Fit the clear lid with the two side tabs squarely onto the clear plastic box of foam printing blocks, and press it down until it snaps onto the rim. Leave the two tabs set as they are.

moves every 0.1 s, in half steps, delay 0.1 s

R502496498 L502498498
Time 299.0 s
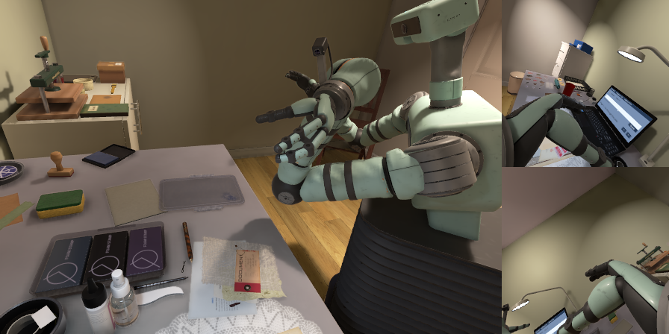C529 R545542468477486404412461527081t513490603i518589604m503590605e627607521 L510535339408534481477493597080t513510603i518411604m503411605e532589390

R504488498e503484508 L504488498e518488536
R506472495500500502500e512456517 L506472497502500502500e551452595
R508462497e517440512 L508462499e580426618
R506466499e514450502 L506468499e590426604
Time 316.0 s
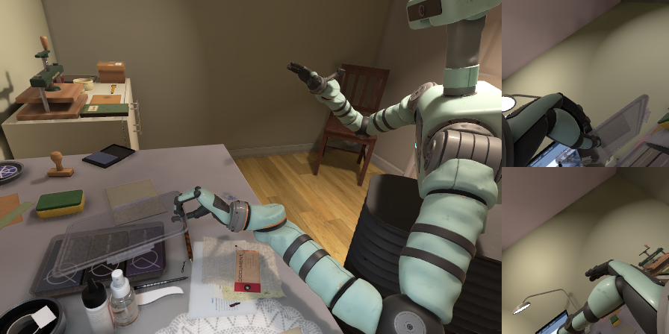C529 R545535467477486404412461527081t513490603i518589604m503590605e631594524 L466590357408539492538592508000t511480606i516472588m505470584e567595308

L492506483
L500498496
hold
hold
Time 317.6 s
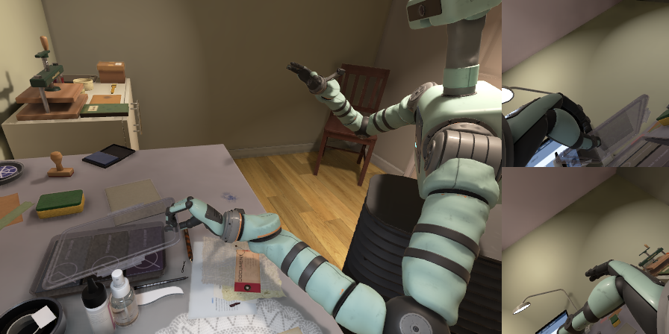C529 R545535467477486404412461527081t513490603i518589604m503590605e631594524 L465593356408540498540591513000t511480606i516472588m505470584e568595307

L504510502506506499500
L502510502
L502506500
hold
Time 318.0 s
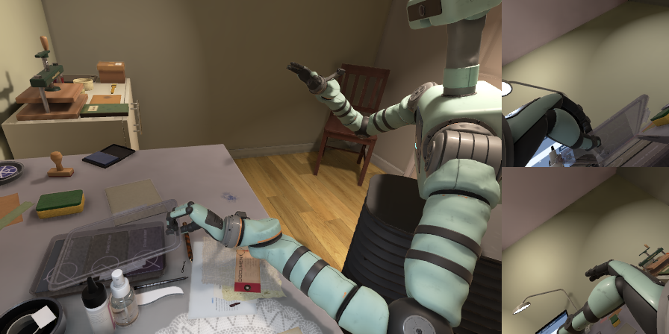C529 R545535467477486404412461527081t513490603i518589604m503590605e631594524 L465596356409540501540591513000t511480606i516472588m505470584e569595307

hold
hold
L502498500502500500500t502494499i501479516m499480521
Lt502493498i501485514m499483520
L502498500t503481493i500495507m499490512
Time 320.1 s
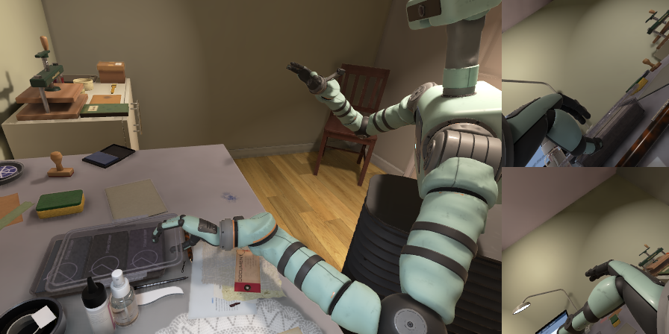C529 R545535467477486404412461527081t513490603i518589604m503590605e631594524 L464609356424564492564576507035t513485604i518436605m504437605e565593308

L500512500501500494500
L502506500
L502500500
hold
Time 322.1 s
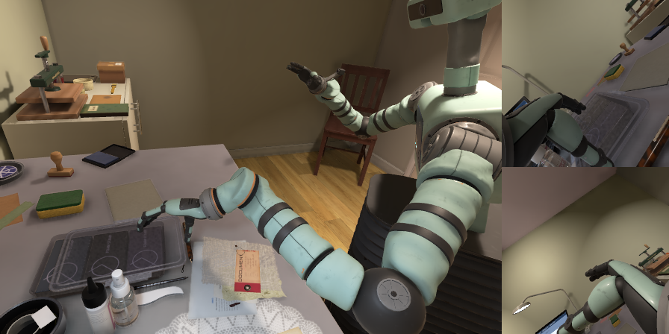C529 R545536468477486404412461527081t513490603i518589604m503590605e631594524 L463604360461592497591539509080t513511603i518413605m503411605e553580308

L502496500500500498500
hold
hold
L500504516
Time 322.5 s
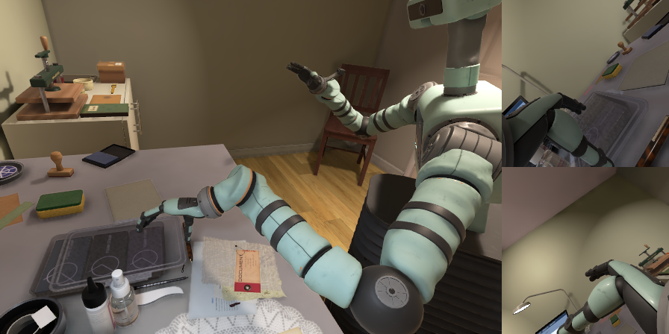C529 R545535467477486404412461527081t513490603i518589604m503590605e631594524 L463604360461592496592539509080t513511603i518413605m503411605e553580308

L497512530
L493510527
L489504513
L488498499
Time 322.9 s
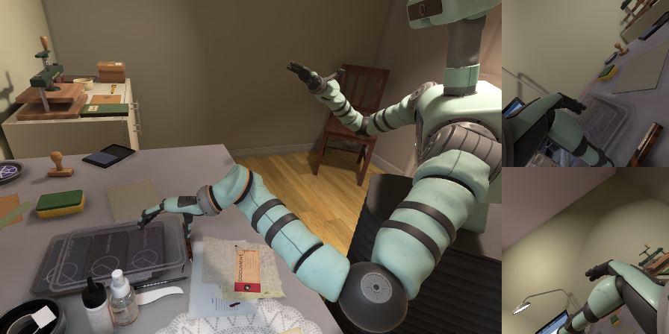C529 R545536468477486404412461527081t513490603i518589604m503590605e631594524 L461607365461592496592539509080t513511603i518413605m503411605e550583313

L487496491
L485496490
L485496490
L485496490
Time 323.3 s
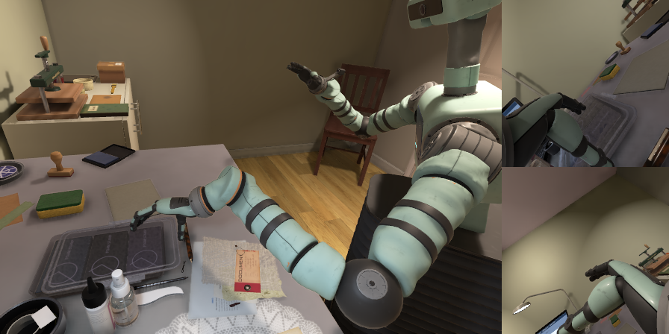C529 R545535467477486404412461527081t513490603i518589604m503590605e631594524 L457607363461592496592539509080t513511603i518413605m503411605e549582313

L487496491
L493496495
hold
hold
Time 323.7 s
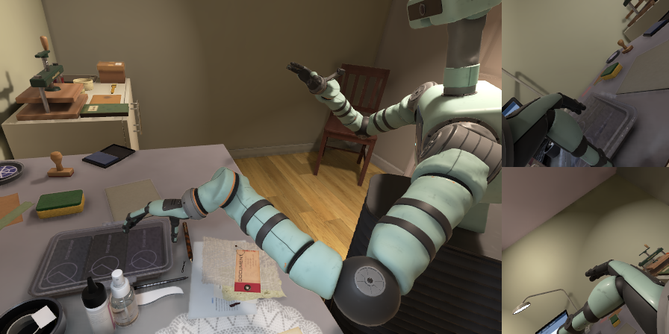C529 R545535467477486404412461527081t513490603i518589604m503590605e631594524 L455607361461592496592539509080t513511603i518413605m503411605e548582314

hold
L498496500
L494496497
L491496495
L494494497
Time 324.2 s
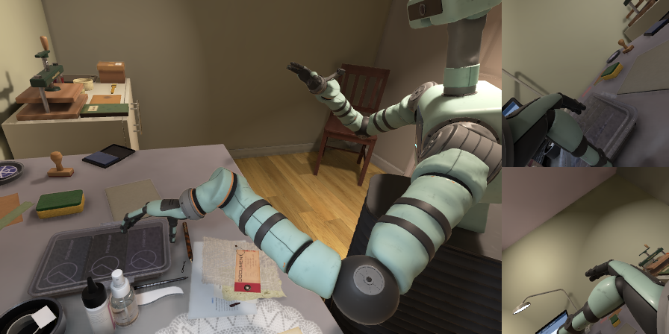C529 R545535467477486404412461527081t513490603i518589604m503590605e631594524 L453607361461592496592539509080t513511603i518413605m503411605e548581314

L504484500
L508472501
L496464498
L475462491
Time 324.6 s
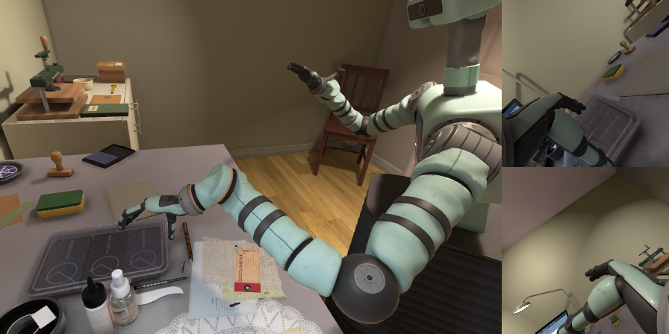C529 R545535467477486404412461527081t513490603i518589604m503590605e631594524 L452601360461592496592539509080t513511603i518413605m503411605e547579314

L445476478500498498500
L424494470501498494500
L418500469
L424500470500500498500
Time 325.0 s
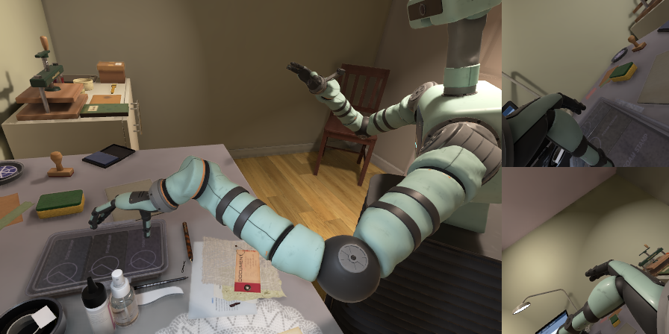C529 R545536467477486404412461527081t513490603i518589604m503590605e631594524 L437600355464593497593536510080t513511603i518413605m503411605e539575321

L443498478500500498500
L464498486
L483496492
hold
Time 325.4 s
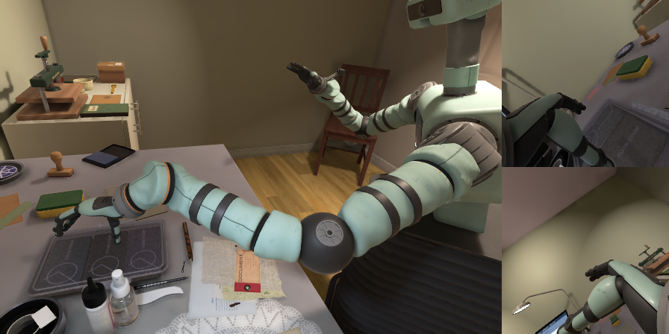C529 R545535467477486404412461527081t513490603i518589604m503590605e632594524 L428601351466594497593534510080t513511603i518413605m503411605e534572327

hold
hold
L492506497
L483516494
L485514496
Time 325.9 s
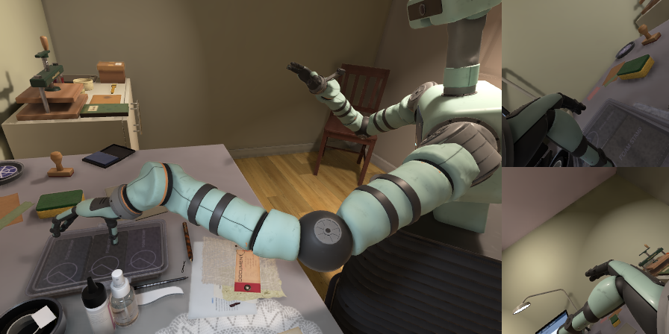C529 R545535467477486404412461527081t513490603i518589604m503590605e632594524 L426603350466594497593535510080t513511603i518413605m503411605e533573330

L494510497
L500508500500500500500
L502508502
L504506500
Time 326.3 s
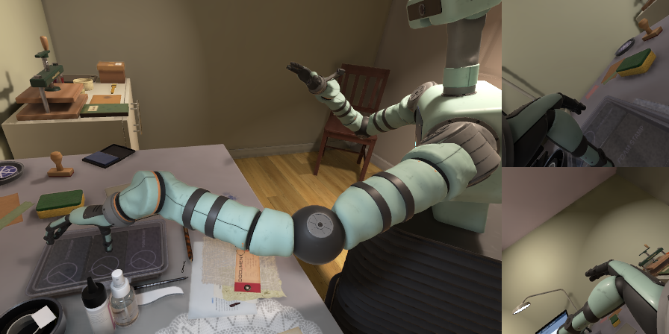C529 R545535467477486404412461527081t513490603i518589604m503590605e632594524 L424606350466594497593534510080t512511603i518413605m503411605e533573332

L504512500
L502516500
L500520498
L500522498
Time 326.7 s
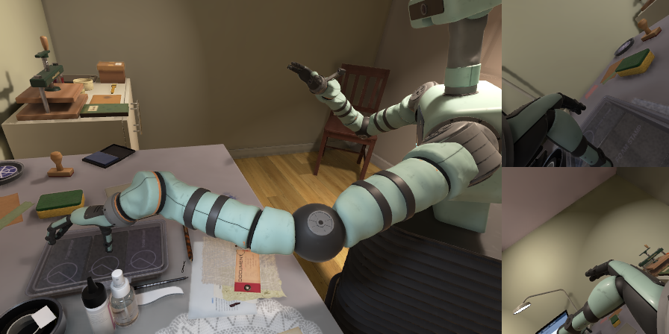C529 R546535468477485404412461527081t513490603i518589604m503590605e631594524 L425606350466594497594534510080t512509603i518413605m503411605e532573332

hold
Lt502502499
L500522496t503503499
hold
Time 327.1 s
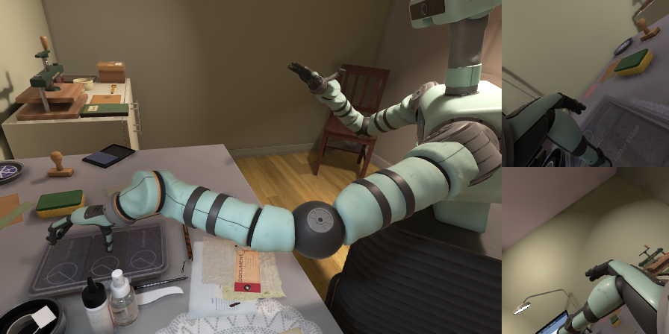C529 R546535468477485404412461527081t513490603i518589604m503590605e631594524 L425606351468595497594533510080t511509604i518413605m503411605e532573333

Lt504504499
L498514496
L495506494t504505499
L495498494t504505498
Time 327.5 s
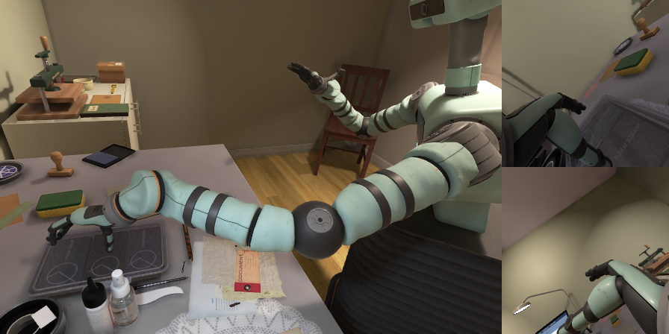C529 R545536468477485404412461527081t513490603i518589604m503590605e631594524 L424606350468595497594532510080t513511603i518413605m503411605e532572333

L498490496t504504498
L508480501
L519472504t501499500
L519474504t498497502
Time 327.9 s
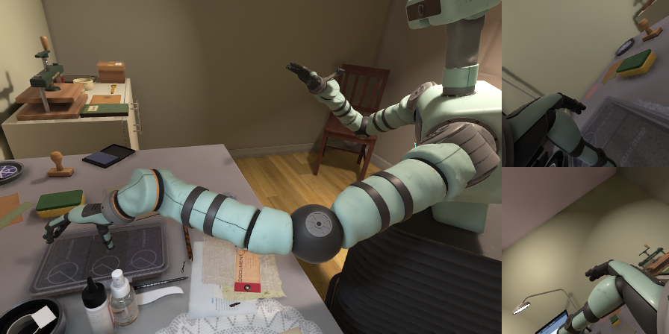C529 R545535467477486404412461527081t513490603i518589604m503590605e631594524 L425603350466594497593534510080t516514601i518413605m503411605e533573330

L514480502
L508488501t498498501
hold
Lt499500500
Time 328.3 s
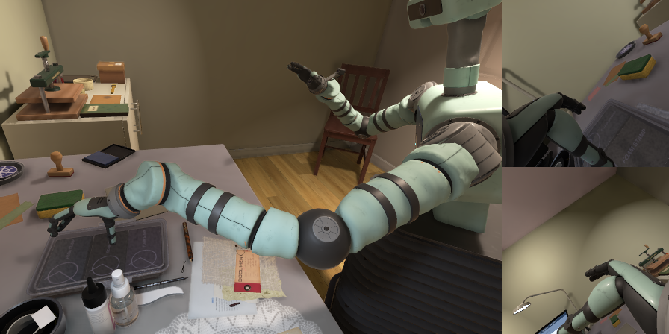C529 R545535467477486404412461527081t513490603i518589604m503590605e631594524 L427601351466594497593535510080t513511603i518413605m503411605e534572329

hold
L508496501t500493502i500502501m500503500e500496498
L531498509498500504500t500488502i500508501m500508500
L556498516499500510500t500489501i500511500m500512500
L573496520500500516500t500489500i500510500m500512500
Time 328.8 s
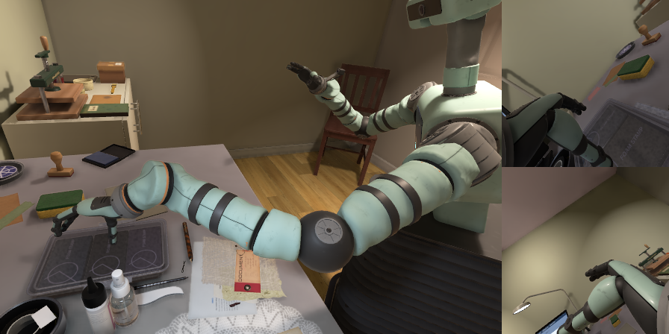C529 R545535468477486404412461527081t513490603i518589604m503590605e631594524 L433601352462592496592538510068t513500605i518421606m503418605e538574322

L583496525498500518500t500491499i500509499m500512500
L585496527498500518500t500491500i500510500m500512500
L586498529498500518500t500497500i500502500m500502500
L583500527498500516500t501484498i500510499m500505499
